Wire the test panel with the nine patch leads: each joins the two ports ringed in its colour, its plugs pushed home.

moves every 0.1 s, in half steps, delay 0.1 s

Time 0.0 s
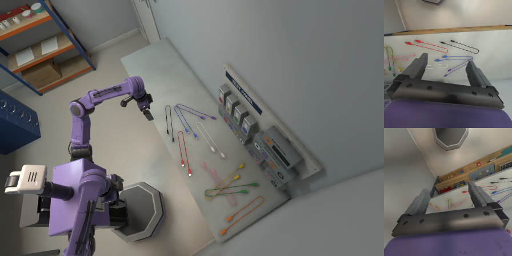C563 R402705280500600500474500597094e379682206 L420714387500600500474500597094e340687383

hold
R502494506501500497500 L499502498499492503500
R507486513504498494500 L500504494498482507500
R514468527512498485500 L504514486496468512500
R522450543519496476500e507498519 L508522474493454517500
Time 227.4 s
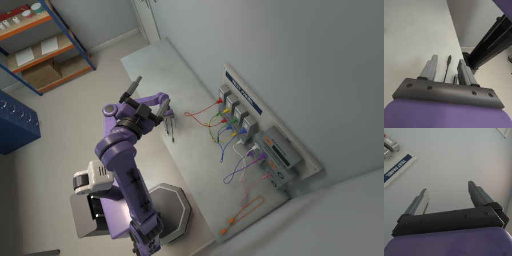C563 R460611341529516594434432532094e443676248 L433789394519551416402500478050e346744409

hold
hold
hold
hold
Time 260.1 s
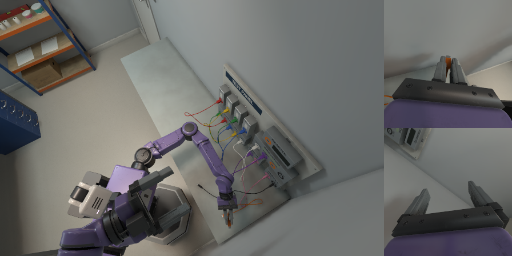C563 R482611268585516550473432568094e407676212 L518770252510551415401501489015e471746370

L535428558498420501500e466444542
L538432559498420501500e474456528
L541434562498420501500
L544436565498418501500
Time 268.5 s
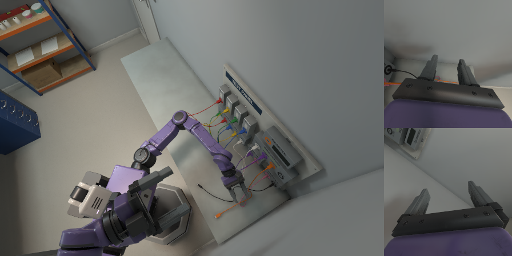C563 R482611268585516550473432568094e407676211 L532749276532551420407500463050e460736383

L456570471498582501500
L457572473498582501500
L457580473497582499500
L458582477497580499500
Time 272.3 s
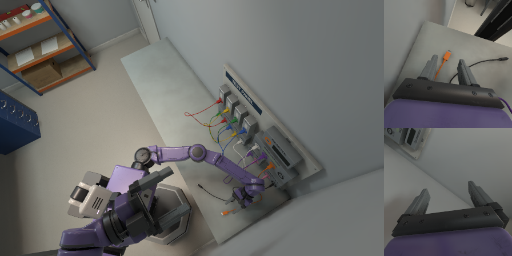C563 R482611268585516550473432568094e407676212 L521793269441568457442500581050e482745336

L463542473500500500497
L474544480
L485536486500500500497
L494524494
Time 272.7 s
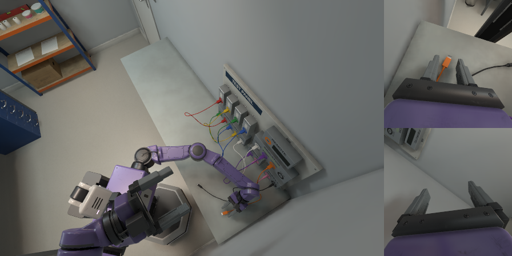C563 R482611268585516550473432568094e407676212 L515800265441568457442500581043e482749338

L497510499500500500497
hold
L498500501500500500497
L500500500
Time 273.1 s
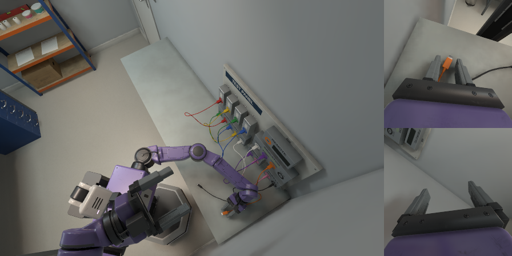C563 R482611268585516550473432568094e407676212 L514803264441568457442500581037e482750338

L500500500500500500497
hold
L500500500500500500497
hold
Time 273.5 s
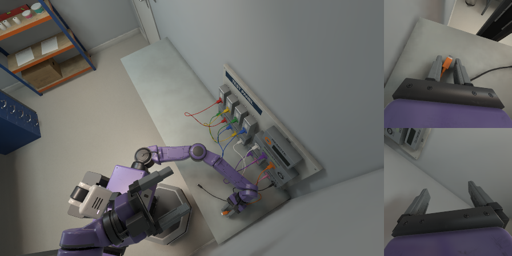C563 R482611268585516550473432568094e407676212 L514803264441568457442500581031e482750338

L500500500500500500497
hold
L500500500500500500497
hold
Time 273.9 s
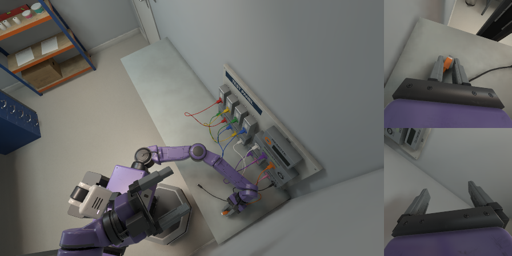C563 R482611268585516550473432568094e407676212 L514803264441568457442500581025e482750338

L500500500500500500497
hold
L500500500500500500497
hold
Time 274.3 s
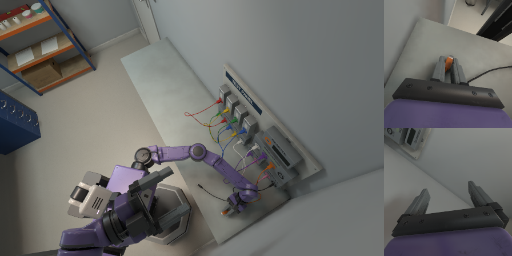C563 R482611268585516550473432568094e407676212 L514803264441568457442500581019e482750338

L500500500500500500497
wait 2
L500504500500500500496
L500510500500500500509
L500514500
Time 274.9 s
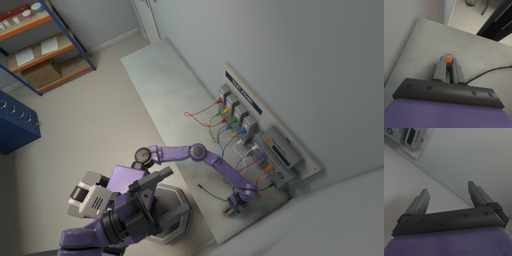C563 R482611268585516550473432568094e407676212 L514803264440568457442500581015e482750338

L500516500
hold
hold
hold
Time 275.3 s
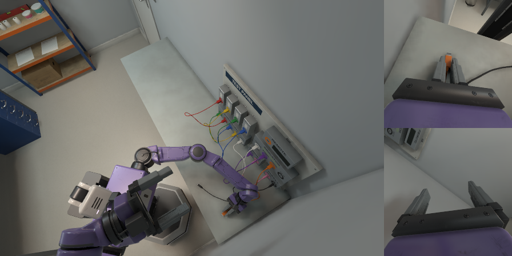C563 R482611268585516550472432568094e407676212 L514804264440568457442500581016e482751338

L500508500
hold
hold
L500506500500500500490
L500504500
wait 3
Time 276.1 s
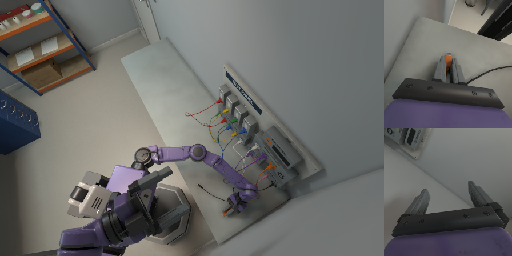C563 R482611268585516550473432568094e407676212 L514804264440568457442500581015e482751338

hold
L501480502
L501452504502494499500
L506412511500476500500
L511386519500454500500
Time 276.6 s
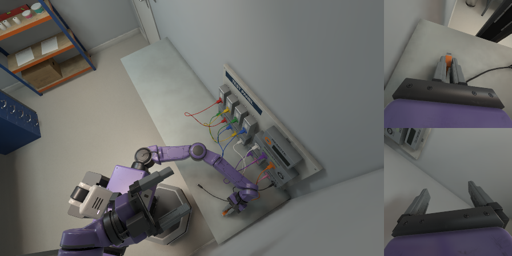C563 R483611268585516550473432568094e407676212 L515800265441568456440500580015e482750339

L516372528500436500500
L519370536498426501500
L522374539498422501500
L525380542498420501500
